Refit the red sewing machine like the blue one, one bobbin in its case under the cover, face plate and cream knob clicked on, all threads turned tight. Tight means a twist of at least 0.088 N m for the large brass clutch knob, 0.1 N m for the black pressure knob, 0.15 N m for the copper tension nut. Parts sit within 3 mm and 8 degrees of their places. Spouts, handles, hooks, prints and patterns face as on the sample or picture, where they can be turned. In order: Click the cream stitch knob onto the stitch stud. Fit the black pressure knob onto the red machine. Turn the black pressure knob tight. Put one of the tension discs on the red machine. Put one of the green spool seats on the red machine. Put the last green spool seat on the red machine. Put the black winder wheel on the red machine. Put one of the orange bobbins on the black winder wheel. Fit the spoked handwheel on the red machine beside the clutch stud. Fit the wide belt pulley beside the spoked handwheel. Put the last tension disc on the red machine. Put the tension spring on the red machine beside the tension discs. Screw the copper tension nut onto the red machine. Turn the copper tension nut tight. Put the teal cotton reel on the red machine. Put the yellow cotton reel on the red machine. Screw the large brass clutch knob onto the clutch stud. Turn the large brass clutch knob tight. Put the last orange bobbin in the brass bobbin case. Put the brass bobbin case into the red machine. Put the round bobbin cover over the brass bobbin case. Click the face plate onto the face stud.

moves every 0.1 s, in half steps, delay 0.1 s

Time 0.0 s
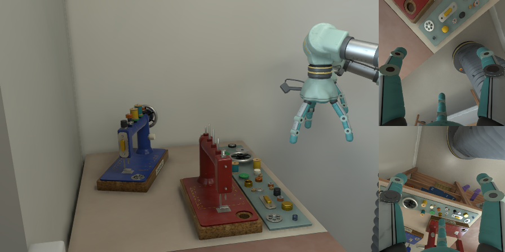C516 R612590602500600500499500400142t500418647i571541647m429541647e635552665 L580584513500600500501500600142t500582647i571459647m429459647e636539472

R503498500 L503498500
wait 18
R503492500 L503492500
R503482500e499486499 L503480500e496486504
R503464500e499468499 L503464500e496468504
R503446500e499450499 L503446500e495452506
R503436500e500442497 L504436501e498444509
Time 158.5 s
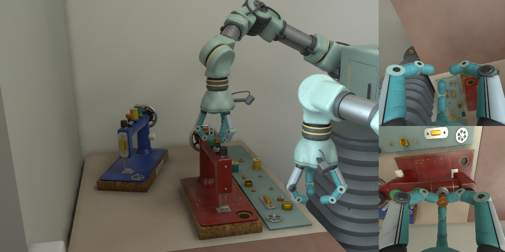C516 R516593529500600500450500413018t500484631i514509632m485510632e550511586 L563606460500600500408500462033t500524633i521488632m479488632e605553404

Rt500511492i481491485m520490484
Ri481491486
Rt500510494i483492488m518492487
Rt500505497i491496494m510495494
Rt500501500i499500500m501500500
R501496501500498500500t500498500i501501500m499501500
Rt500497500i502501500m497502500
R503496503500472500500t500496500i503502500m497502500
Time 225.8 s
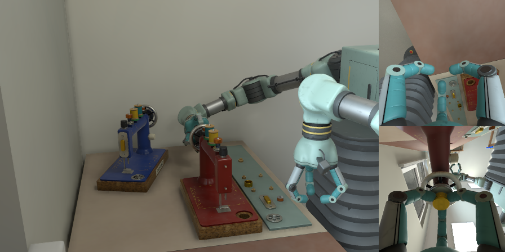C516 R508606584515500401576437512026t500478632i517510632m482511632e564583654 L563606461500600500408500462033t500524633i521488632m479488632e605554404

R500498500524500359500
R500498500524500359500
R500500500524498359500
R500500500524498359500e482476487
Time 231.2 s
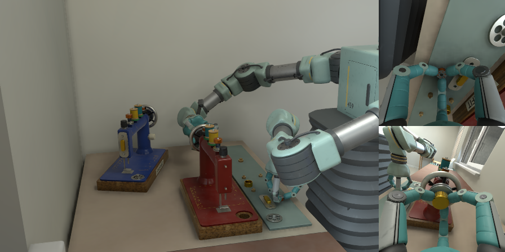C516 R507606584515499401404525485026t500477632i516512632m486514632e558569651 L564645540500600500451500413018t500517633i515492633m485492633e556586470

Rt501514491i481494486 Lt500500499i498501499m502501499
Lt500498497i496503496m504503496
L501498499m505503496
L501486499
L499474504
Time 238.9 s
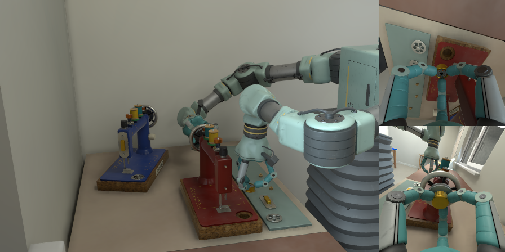C516 R506606584515500401404524486026t500476632i516510632m485512632e558569651 L534621507493600506438501422021t500519633i516491632m483491633e563563439

L488586495500502503500
L494558500
L500526503
L503508500
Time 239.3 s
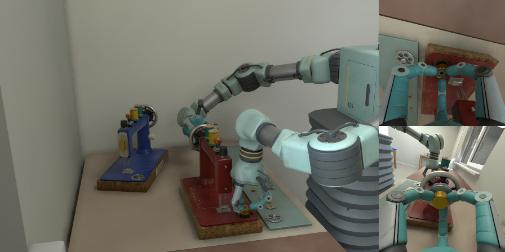C516 R506606584515500401404524485026t500476632i516510632m485512632e558569651 L532634506492599507437500423021t500519633i516491632m483491633e566572438

hold
hold
L503498500
L503502500501500501500
L503506500
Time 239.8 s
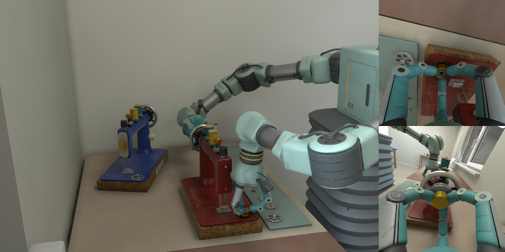C516 R506606584515500401404524486026t500476632i516510632m485512632e558569651 L532635506491599507437500422021t500519633i516491632m483491633e566573438

L501508499
L501508499
L503508500i495505497m506504496
L503506500
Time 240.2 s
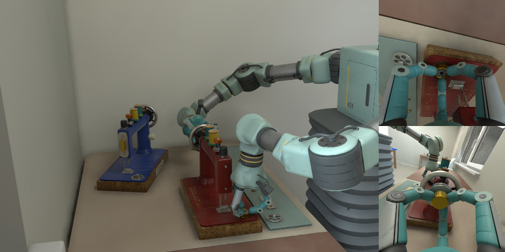C516 R506606584515500401404524486026t500476632i516510632m485512632e558569651 L531637506491599507437500422021t500519633i516491632m483491633e567574438

L503506500
L501504499
hold
hold
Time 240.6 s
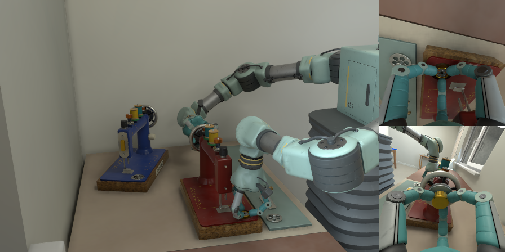C516 R506606584515500401404524486026t500476632i516510632m485512632e558569651 L531639506491599507437500422021t500519633i516491633m484491633e567575438

Ri486487488m507480489 Lt500496497i495503497m505503497
L503500500t500498499i498501499m502501499
Lt500501500i501500500m499500500
L504496498t500500501i500501500m501500500
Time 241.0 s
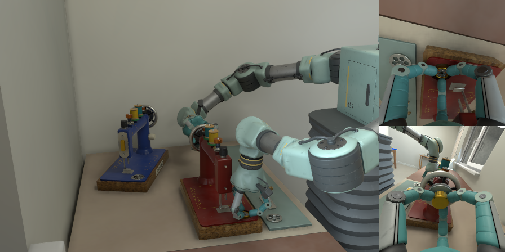C516 R506606584515500401404524486026t500476632i516510632m485512632e558569651 L531639506491599507437500422021t500519633i516491633m484491633e567575438

L508484500500502500500t500499500i500500501m501500500
L518470501500506500500t500499500i500500501m501500500
L549472509501518501500
L583488519500532500500
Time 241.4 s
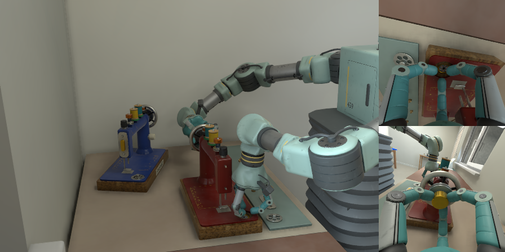C516 R506606584515500401404524485026t500475632i516510632m485512632e558569651 L533636506491599508435500424021t500519633i516491633m484491633e567574437

L609506527500544500500
L610514528500544500500
L582524521500532500500
L544532514500518500500
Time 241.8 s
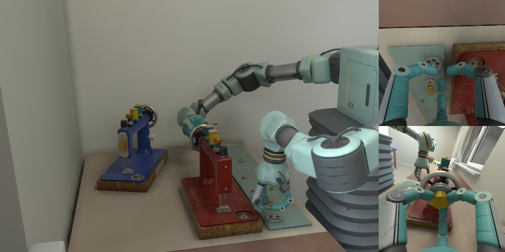C516 R506606584515500401404524486026t500476632i516510632m485512632e558569651 L550637510493599510419500442021t500519633i516491633m484491633e568574436

L514526505
hold
hold
hold
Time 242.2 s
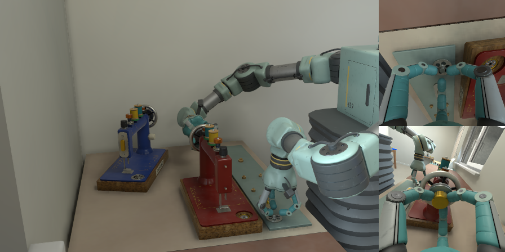C516 R506606584515500401404524486026t500476632i516510632m485512632e558569651 L554641511494599510416500446021t500519633i516491633m484491633e568578437

hold
L503506500500502500500
Ri487487488m506481489 L501514501
L501518501
L501514501500502500500t500496500i495502500m504502500
L503510500t500495500
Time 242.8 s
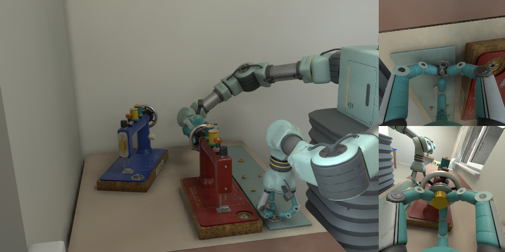C516 R506606584515500401404524486026t500476632i516510632m485512632e558569651 L553643512494599510415500447021t500519633i516491633m484491633e569579437

Lt500495500i495502500m505503500
Lt500495500i495503500m505503500
Lt500498500i495503500m505503500
Lt500501499i498501499m500500499
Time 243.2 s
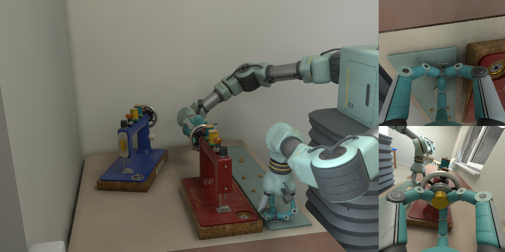C516 R506606584515500401404524486026t500476632i516510632m485512632e558569651 L553645512494599510415500447010t500513633i511494633m489493633e569580437

L504498498t500497497i496502496m505503496
L503490497t500493495i492505493m509505493
L504474496i492504494
L498444493500496500500m508505494
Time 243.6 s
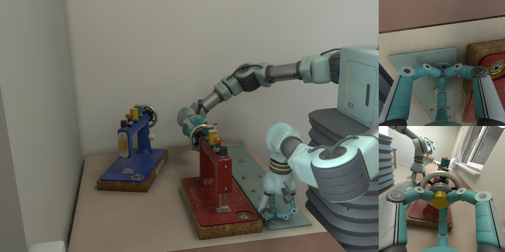C516 R506606584515500401404524485026t500475632i517509632m485512632e558569651 L553644512494599510415500447007t500512632i510495632m490494632e569580437

L485420489500492500500
L453402484500478500500
L423408478500466500500
L401458474500456500500t500494496i491505493
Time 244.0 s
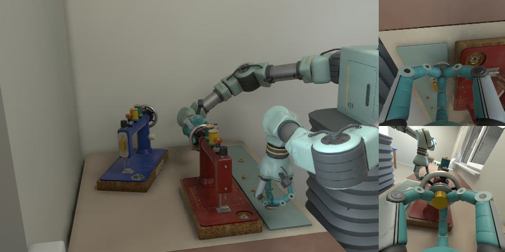C516 R506606584515500401404524486026t500476632i517510632m485512632e558569651 L549631510493599509419500441007t500512632i510495632m490494632e568573436

L403518476500456500500t500493496i490506493m509506493
L429556483500468500500t500492495i489506491m510507492
L460556490500482503500
L487534496
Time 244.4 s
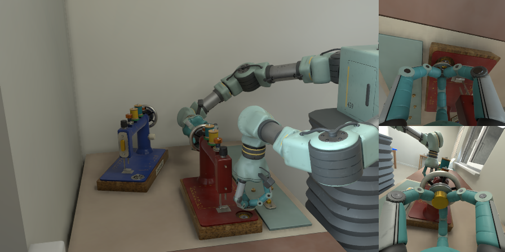C516 R506606584515500401404524485026t500475632i517509632m485512632e558569651 L533633506492599508435501424006t500512632i509495632m491494632e566572437

L499514499
hold
L503498500500500500500
hold
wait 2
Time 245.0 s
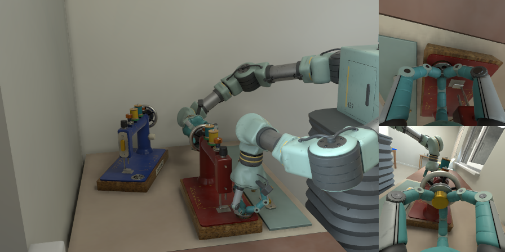C516 R506606584515500401404524485026t500475632i517509632m485512632e558569651 L531637506491599507437500423006t500512632i509495632m491494632e567575438

L503500500500498500500
L503504500500494500500
L503506500
L503506500
L501504499
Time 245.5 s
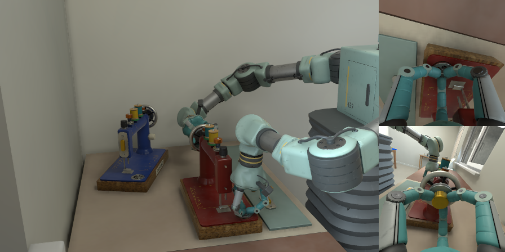C516 R506606584515500401404524485026t500475632i517509632m485512632e558569651 L531637506491599507438500421006t500512632i509495632m491494632e567575438

L501504499
hold
hold
L503498500
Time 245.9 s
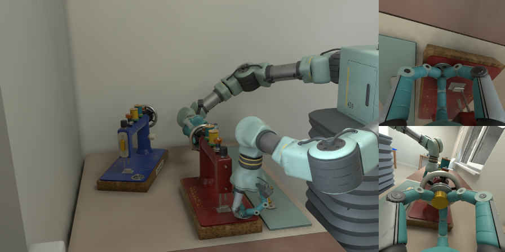C516 R506606584515500401404524485026t500476632i517509632m485512632e558569651 L531639506491599507439500421006t500512632i509495632m490494632e567576438

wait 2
Lt500496498i494503496m505504496
Lt500499500i499500500m501500500
Lt500502500i501499500m499499500
L504494498t500500499
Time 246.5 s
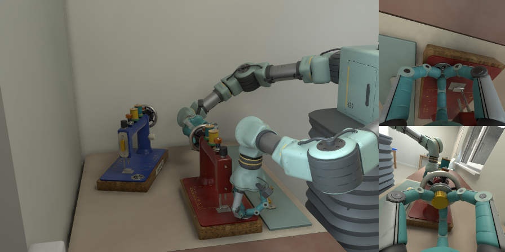C516 R506606584515500401404524485026t500475632i517509632m485512632e558569651 L531639506491599507439500421008t500513633i510494633m490493633e567576438

L507480498t500502499i501499499m499500499
L513462501500504500500t500503500i502499500m498499500
L538452521497516500500t500512501i511494500m490495500
L567458542494530497500t500510500i510494500
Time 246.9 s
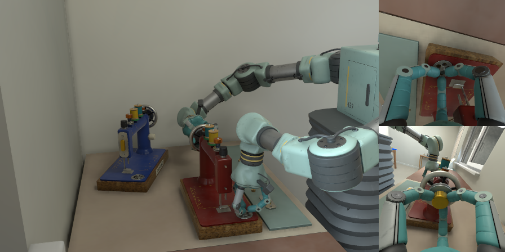C516 R506606584515500401404524485026t500475632i517509632m485512632e558569651 L532635506491599507438500422013t500516632i512493632m488493632e567575438

L598480571493548496500t500506500m493496500
L607500587490558496500i503498500
L596514596491568495500
L572518599491572495500
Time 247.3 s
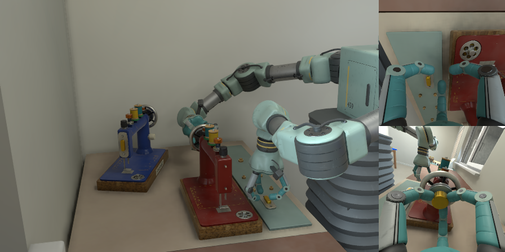C516 R506606584515500401404524486026t500476632i517509632m485512632e558569651 L548632519494600504418498443032t500524633i521488632m480488632e562571444

L538520592493572493500
L516522580493566493500
L502528554496546496500
L501534528497526497500
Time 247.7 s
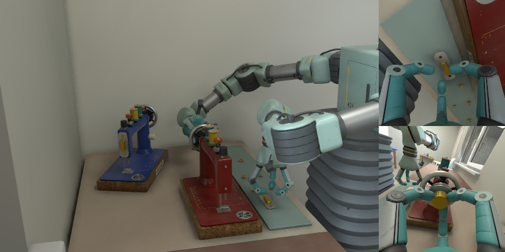C516 R506606584515499401404524485026t500475632i517509632m485512632e558569651 L555636534499600500402499482032t500524633i521488632m479488632e554571463

L502528507
hold
hold
hold
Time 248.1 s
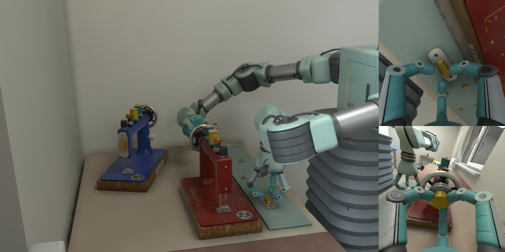C516 R506606584515500401404524485026t500475632i517509632m485512632e558569651 L555641537500600499401500489032t500524633i521488632m479488632e553573467

hold
L503508500
L503516500
L503520500
L501516499501500501500t500495500i497502500m503502500
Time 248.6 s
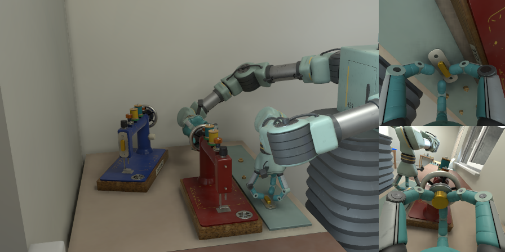C516 R506606584515500401404524485026t500475632i517509632m485512632e558569651 L555643537500600500401500489032t500524633i521488632m479488632e553574468

L501510499t500494500i496502500m504503500
Li496502500
Lt500496500i496502500m504502500
Lt500502500i496502500m504502500
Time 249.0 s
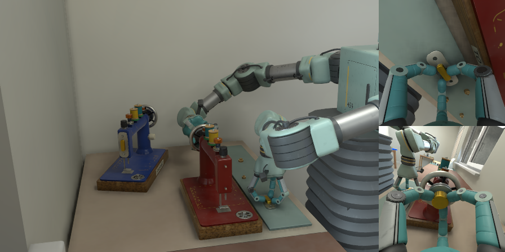C516 R506606584515500401404524485026t500475632i517509632m485512632e558569651 L555645537500600500401500489023t500519633i517490632m483490632e554576467

L504498498i496502500m504502500
Li501500500m502501500
Lt500495497i495503496m505503496
L501496499t500490495i490506492m510506492
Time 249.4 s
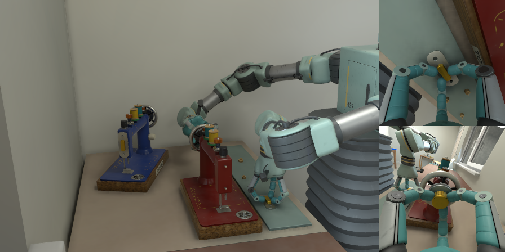C516 R506606584515500401404524485026t500476632i517509632m485512632e558569651 L555645537500600500401500489020t500521633i515491632m486492633e554576467

L501484499t500487493i486509489m514508488
L501468496503500500500i489508492
L495444479511500502500t500488493i490509492m510509491
L488428457526500505500t500487493i492508494m508509494
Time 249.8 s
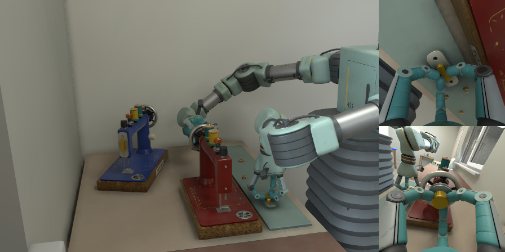C516 R506606584515499401404524485026t500475632i517509632m485512632e558569651 L555643537500600500401500489011t500518632i508492629m493492629e553575467

L477430422546498507500i492509493
L467444394563498509500
L461458377573498510500
L457460376576498512500t500488492i491509491m508509491
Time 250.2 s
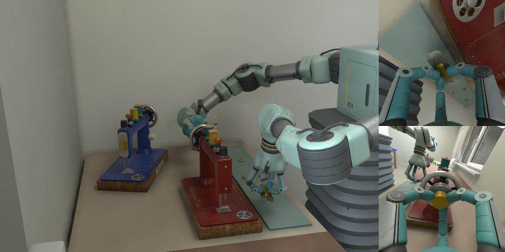C516 R506606584515499401404524485026t500475632i517509632m485512632e558569651 L550631524496596529401500488010t500518632i508492630m493492630e563574443

L454460390578498512500
L449460404578498512500
L445462427580498514500
L441462446578498512500
